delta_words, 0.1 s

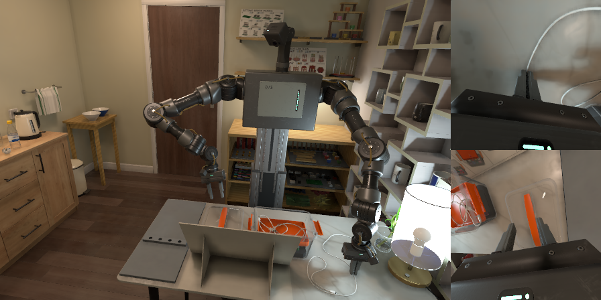R -19 665 1122, 22 93 -28, -95 27 14, 44. L 547 826 832, 0 100 0, -99 0 14, 3. Base. Camera 838, 1 36 93, 100 -3 0

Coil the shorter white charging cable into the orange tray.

L up 22 tipaway 1 close 3 B500500500
